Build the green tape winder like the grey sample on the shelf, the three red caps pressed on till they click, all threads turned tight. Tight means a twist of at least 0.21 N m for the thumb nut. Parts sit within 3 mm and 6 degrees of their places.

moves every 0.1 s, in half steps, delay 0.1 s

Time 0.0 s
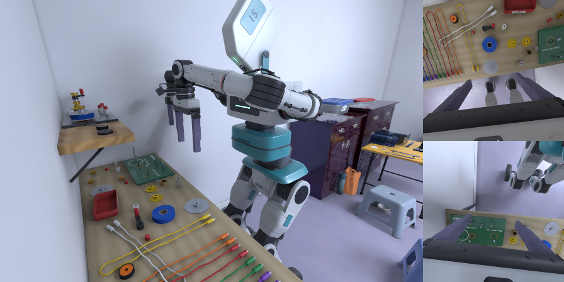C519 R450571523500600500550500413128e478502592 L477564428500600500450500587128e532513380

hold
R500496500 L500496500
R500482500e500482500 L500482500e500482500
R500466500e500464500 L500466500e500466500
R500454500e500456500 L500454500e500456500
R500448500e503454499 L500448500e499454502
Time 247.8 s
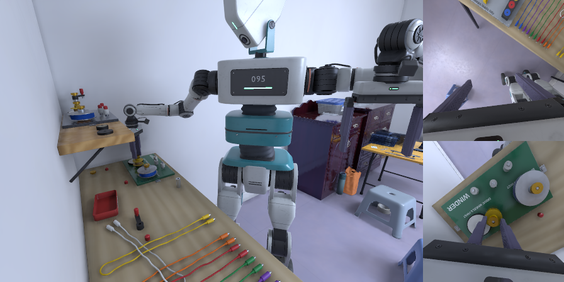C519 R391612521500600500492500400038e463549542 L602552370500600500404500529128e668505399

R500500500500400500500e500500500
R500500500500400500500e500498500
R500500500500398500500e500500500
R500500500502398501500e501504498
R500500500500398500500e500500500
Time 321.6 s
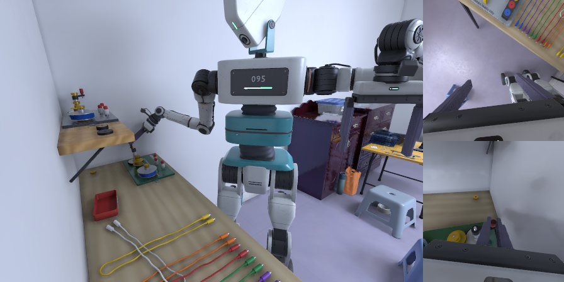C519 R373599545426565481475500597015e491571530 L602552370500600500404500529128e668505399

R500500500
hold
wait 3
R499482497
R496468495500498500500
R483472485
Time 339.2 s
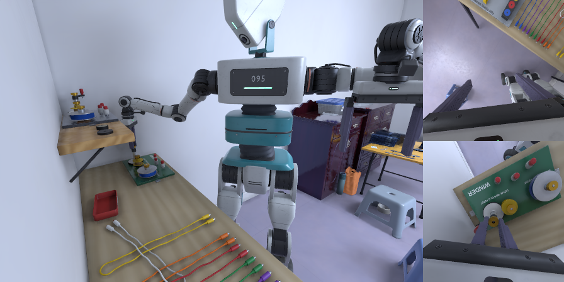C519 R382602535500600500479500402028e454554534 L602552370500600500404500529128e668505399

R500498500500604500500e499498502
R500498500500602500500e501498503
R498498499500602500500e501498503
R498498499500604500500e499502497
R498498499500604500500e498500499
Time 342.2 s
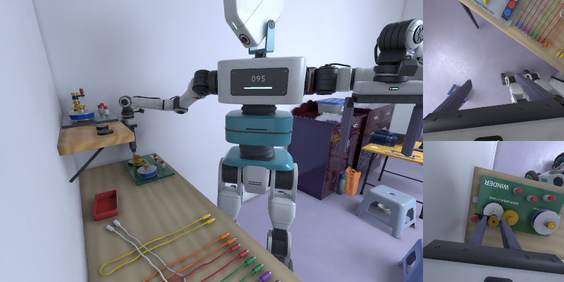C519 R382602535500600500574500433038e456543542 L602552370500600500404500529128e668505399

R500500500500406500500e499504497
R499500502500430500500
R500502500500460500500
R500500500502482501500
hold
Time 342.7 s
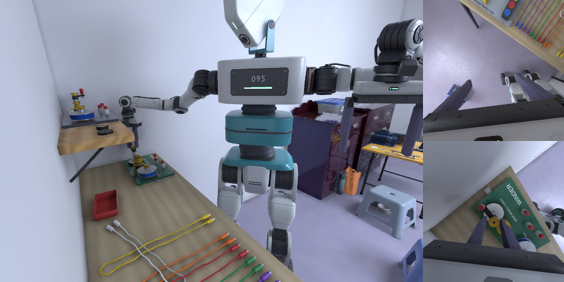C519 R382602535500600500598500482038e456543542 L602552370500600500404500529128e668505399

hold
R500500500498500499481
hold
R500500500
hold
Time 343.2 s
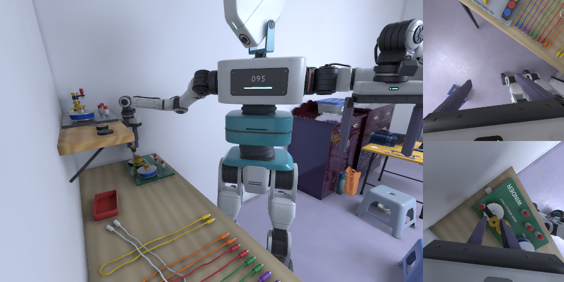C519 R382602535500600500598500482038e456543542 L602552370500600500404500529128e668505399

hold
hold
R500500500502508501500
R500500500502544501500
R500500500500582500500
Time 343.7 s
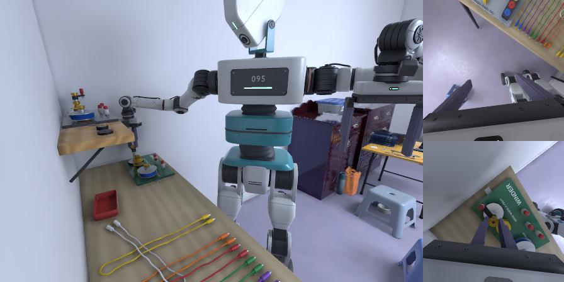C519 R382602535500600500595500468028e456544542 L602552370500600500404500529128e668505399

R500500500500600500500
R500500500500604500500
R500500500500604500500e495532475
R500500500500602500500
R500500500500602500500
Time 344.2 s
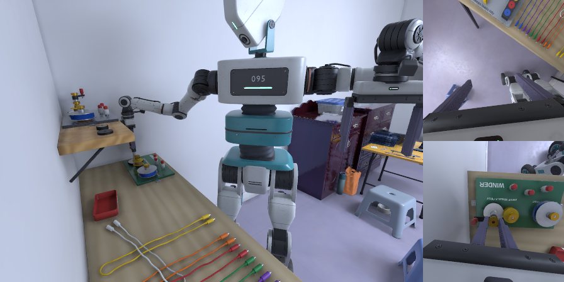C519 R382602535500600500528500404028e455552536 L602552370500600500404500529128e668505399

R500500500500604500500e497518485
R500500500500604500500e500506496
R500500500500604500500e501498503
R500500500500604500500e501498503
R500500500500602500500e499504497
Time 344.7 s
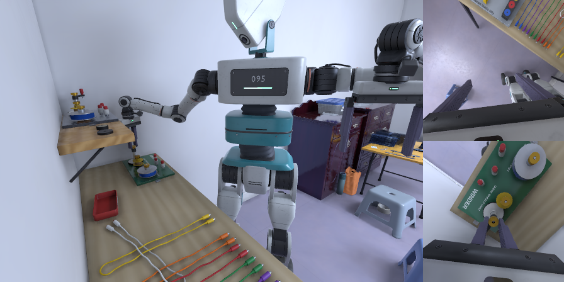C519 R382602535500600500443500418028e454554534 L602552370500600500404500529128e668505399

R498500499500602500500e500500500
R498500499500604500500e501496503
R498500499500604500500e500500500
R498500499500596500500e501498503
R498500499500560500500
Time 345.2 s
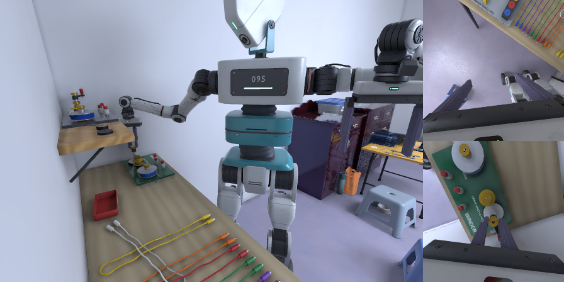C519 R382602535500600500400500501028e454554534 L602552370500600500404500529128e668505399

hold
R498500499500504500500
hold
hold
R498500499500498500510
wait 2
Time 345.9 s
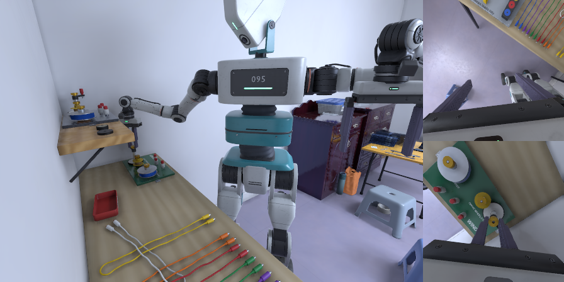C519 R382602535500600500402500519028e454554534 L602552370500600500404500529128e668505399

hold
hold
hold
R500500500500492500500
R500500500500458500500
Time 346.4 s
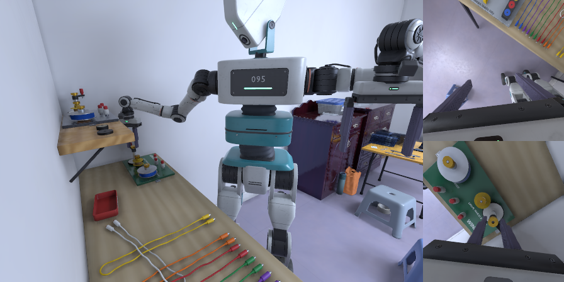C519 R382602535500600500402500518038e454554534 L602552370500600500404500529128e668505399

R500500500500422500500e507474522
R500500500500404500500
R500500500500400500500
R500500500500402500500
R500500500500402500500
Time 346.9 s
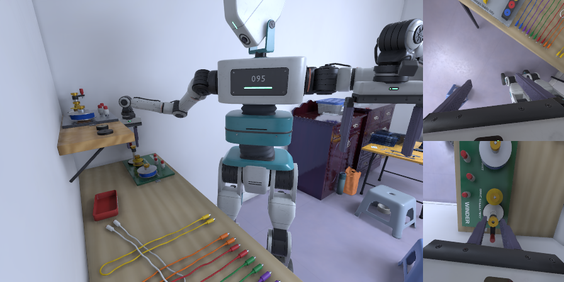C519 R381602535500600500417500444038e455548539 L602552370500600500404500529128e668505399

R500500500500400500500
R500500500500400500500e502486510
R500500500500402500500e500494504
R500498500500402500500e501504498
R500498500500400500500
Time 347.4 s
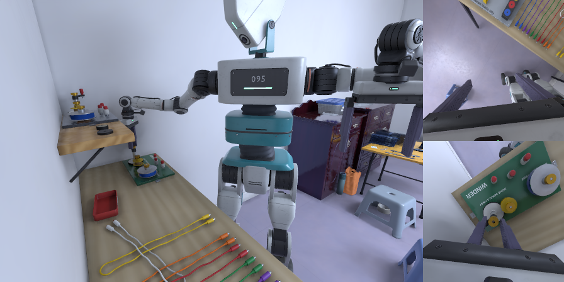C519 R382602535500600500497500400038e456544542 L602552370500600500404500529128e668505399

R500500500500400500500e501496503
R502500501500402500500e499506497
R500500500500402500500
R500500500500400500500e500500500
R500500500500406500500
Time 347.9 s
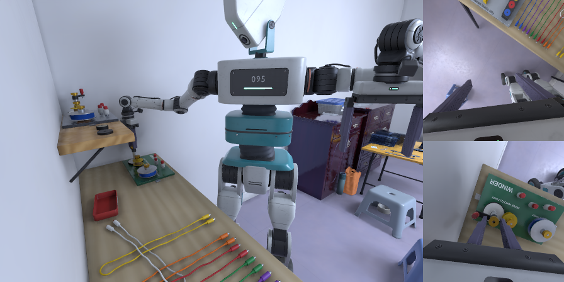C519 R382602535500600500579500439038e456543542 L602552370500600500404500529128e668505399

R500502500500432500500
R500502500500458500500
R500500500500480500500
hold
hold
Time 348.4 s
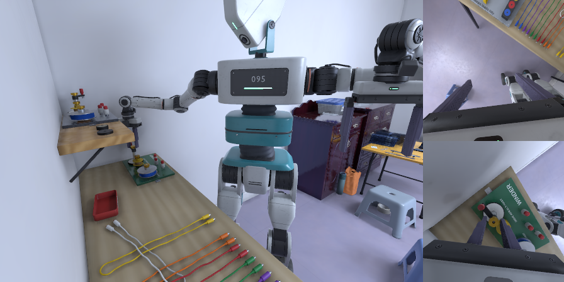C519 R382602535500600500598500481038e456542543 L602552370500600500404500529128e668505399

R500500500500502500481
hold
hold
hold
R498500499500506500500
R498500499500542500500
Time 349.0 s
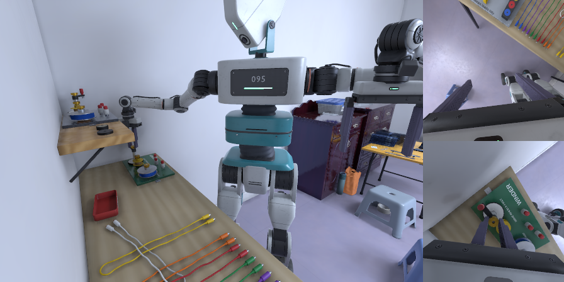C519 R382602535500600500598500480028e456542543 L602552370500600500404500529128e668505399

R498500499500582500500
R498500499500600500500
R498500499500604500500
R498500499500604500500
R498500499500604500500
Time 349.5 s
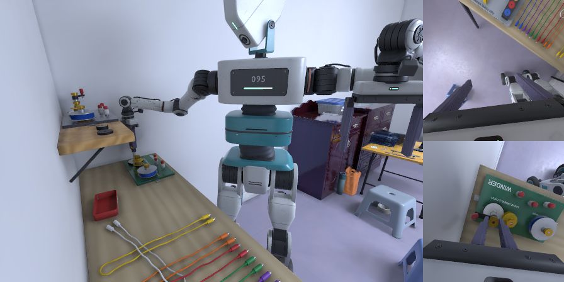C519 R382602535500600500554500416028e455548539 L602552370500600500404500529128e668505399

R498500499500604500500
R498500499500604500500e495534470
R498500499500604500500e498524478
R498500499500604500500e499508493
R498500499500604500500e502500501
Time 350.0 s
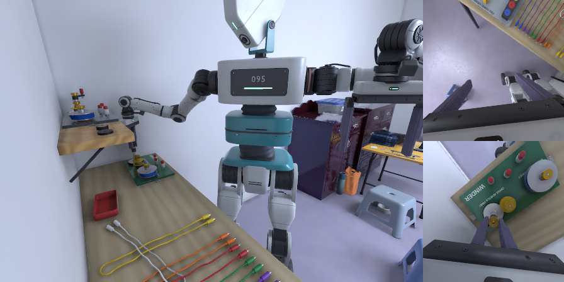C519 R382602535500600500470500405028e454554534 L602552370500600500404500529128e668505399

R498500499500604500500e502498501
R498500499500604500500e499502497
R498500499500604500500e500500500
R498500499500604500500e499502497
R498500499500596500500e498500499
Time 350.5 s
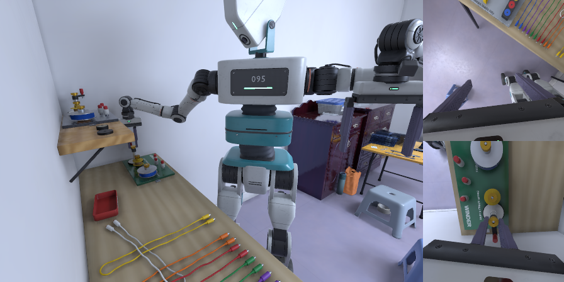C519 R382602535500600500402500482028e454554534 L602552370500600500404500529128e668505399

R498500499500560500500
hold
hold
R498500499500500500500
R498500499500500500510
hold
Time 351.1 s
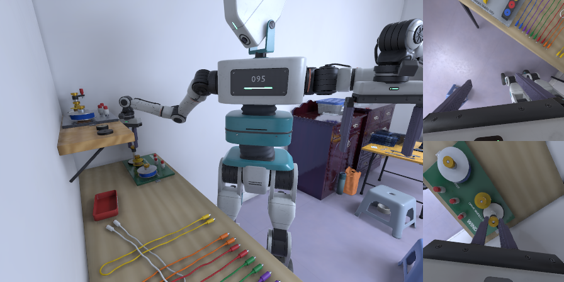C519 R382602535500600500402500519028e454554534 L602552370500600500404500529128e668505399

hold
hold
R500500500500492500500
R502500501500458500500
R502500501500420500500
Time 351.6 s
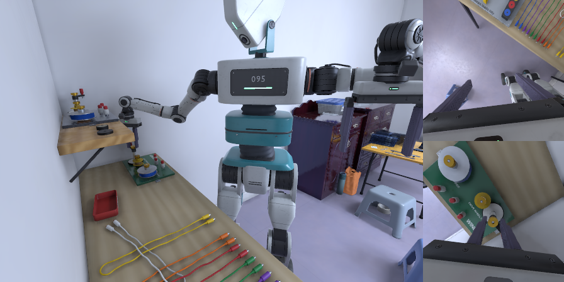C519 R382602535500600500400500505038e455553535 L602552370500600500404500529128e668505399

R500500500500404500500
R500500500500400500500e503470524
R500500500500400500500
R500500500500400500500
R500500500500400500500
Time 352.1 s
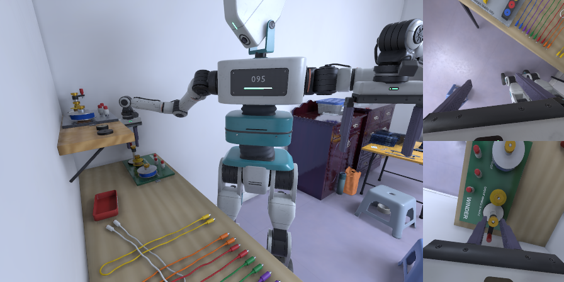C519 R382602535500600500430500429038e456548539 L602552370500600500404500529128e668505399

R500500500500400500500
R500500500500402500500e503494504
R500500500500402500500
R500500500500400500500e503502499
R500498500500400500500
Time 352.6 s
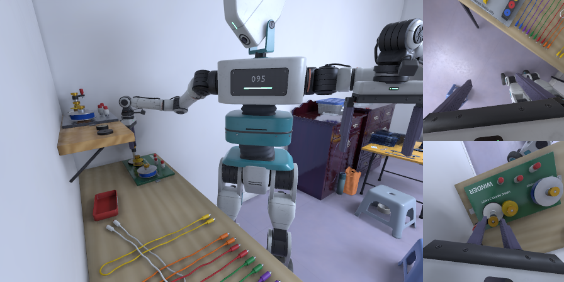C519 R382602535500600500526500404038e456544542 L602552370500600500404500529128e668505399

R500500500500400500500e501504498
R499500502500400500500
R500500500500400500500e503504499
R500500500500404500500e504506497
R501502498499430502500
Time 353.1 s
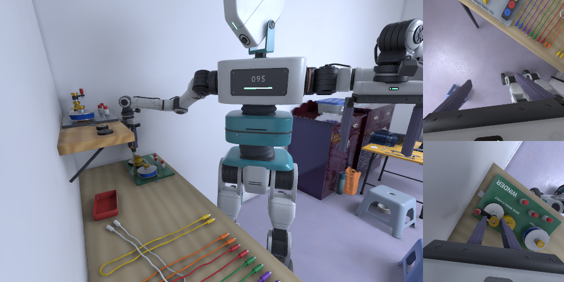C519 R382602535500600500593500464038e456544542 L602552370500600500404500529128e668505399

R500500500500460500500
R502500501500482500500
R500500500
hold
R500500500500500500481
hold
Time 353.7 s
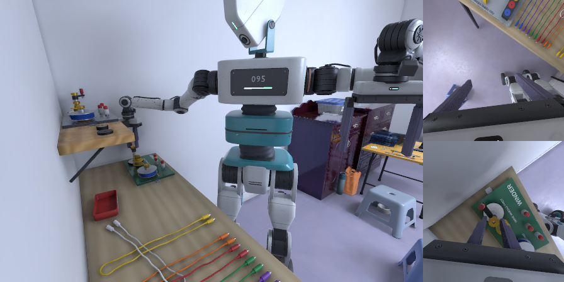C519 R382602535500600500598500483038e456543542 L602552370500600500404500529128e668505399

hold
hold
hold
hold
R499500502500508500500
R499500502500544500500
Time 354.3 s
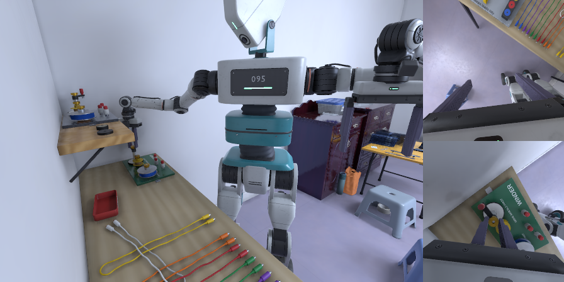C519 R382602535500600500598500481028e456543542 L602552370500600500404500529128e668505399

R500500500500582500500
R500500500500600500500
R500500500500604500500
R500500500500604500500
R500500500500604500500
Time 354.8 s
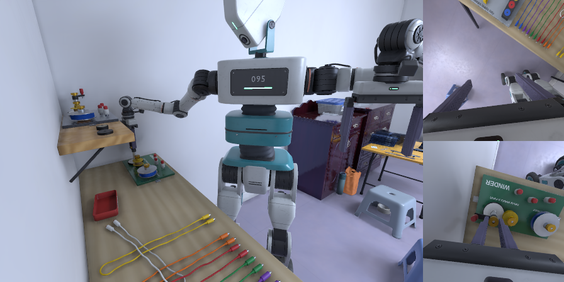C519 R382602535500600500546500411028e456550538 L602552370500600500404500529128e668505399

R500500500500604500500
R500500500498604499500
R500500500498604499500e495510488
R500500500500604500500e497498501
R500500500500602500500e498500499
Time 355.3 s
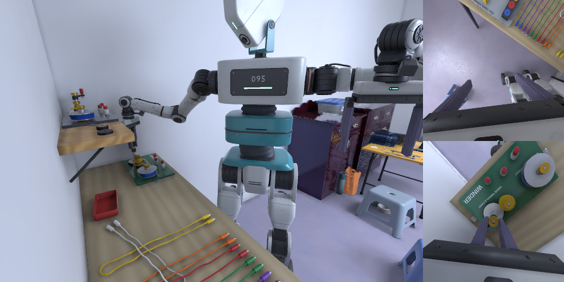C519 R382602535500600500451500413028e455554534 L602552370500600500404500529128e668505399

R500500500500602500500e498500499
R498500499500604500500e500496504
R498500499500604500500e498500499
R498500499500604500500e500500500
R498500499500596500500
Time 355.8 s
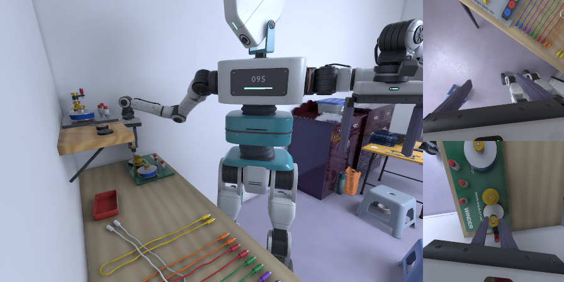C519 R382602535500600500400500492028e454554534 L602552370500600500404500529128e668505399

R498500499500560500500
hold
hold
R498500499499500502500
hold
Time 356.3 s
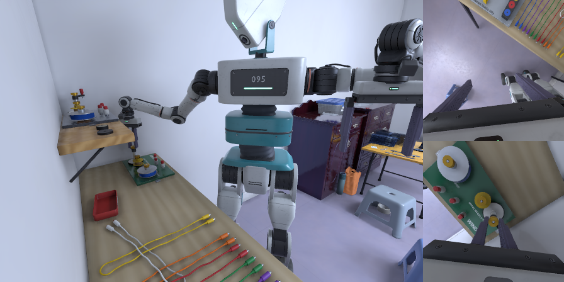C519 R382602535500600500402500518028e454555533 L602552370500600500404500529128e668505399

hold
R498500499500500500510
hold
hold
hold
R500500500500492500500e503492508
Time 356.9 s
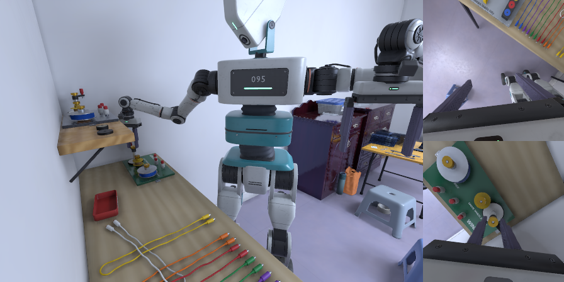C519 R382602535500600500402500519038e454555533 L602552370500600500404500529128e668505399

R500500500500458500500
R500500500500420500500
R502500501500404500500
R500500500498402499500
R500500500498400499500
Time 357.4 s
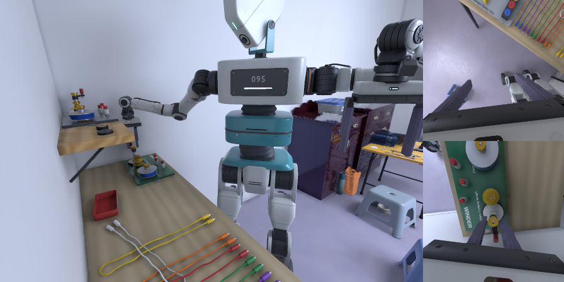C519 R382602535500600500408500460038e455551537 L602552370500600500404500529128e668505399

R500500500500400500500
R501500498500402500500
R501498498500402500500
R500500500500400500500
R500500500500400500500e502492505
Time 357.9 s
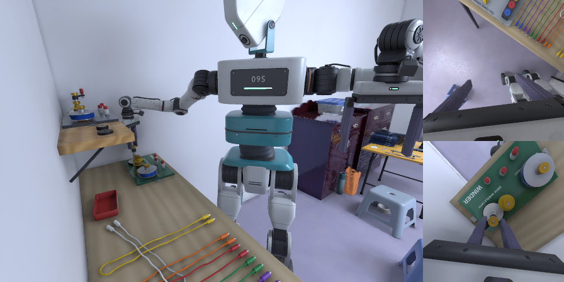C519 R382602534500600500488500401038e456544542 L602552370500600500404500529128e668505399

R500500500500402500500
R500500500500402500500e501504498
R499500502500400500500e502506496
R500500500500400500500e502506496
R500500500500400500500
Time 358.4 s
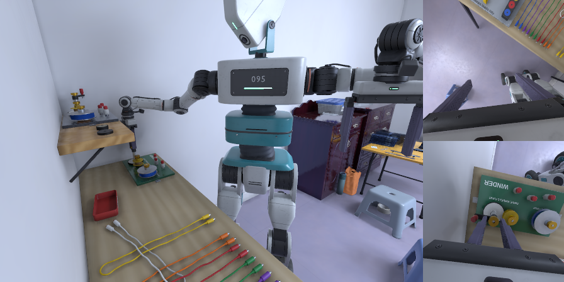C519 R382602535500600500573500432038e456544542 L602552370500600500404500529128e668505399

R500500500500406500500e501502498
R502500501500432500500
R500502500500460500500
R499502502500480500500
R500500500
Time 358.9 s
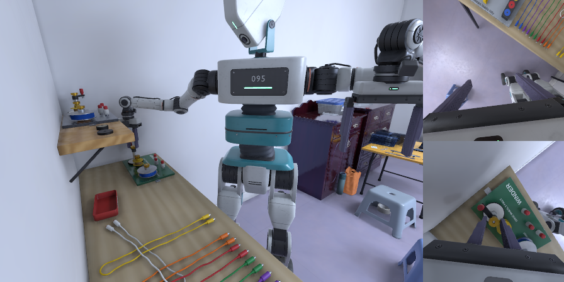C519 R382602535500600500598500481038e456543542 L602552370500600500404500529128e668505399

hold
R500500500500502500481
R500500500
hold
hold
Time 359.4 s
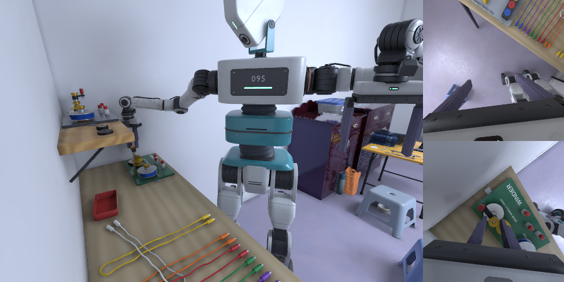C519 R382602535500600500598500480036e456543542 L602552370500600500404500529128e668505399

hold
hold
R498500499500506500500
R498500499500542500500
R498500499500582500500
R498500499500600500500
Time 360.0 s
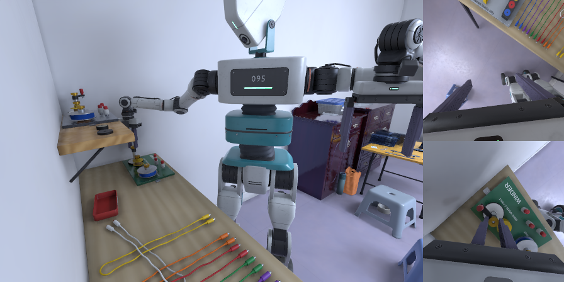C519 R382602535500600500592500460028e456545541 L602552370500600500404500529128e668505399

R498500499500604500500
R498500499500604500500e497534476
R498500499500604500500
R498500499500606500500
R498500499500606500500e497516485
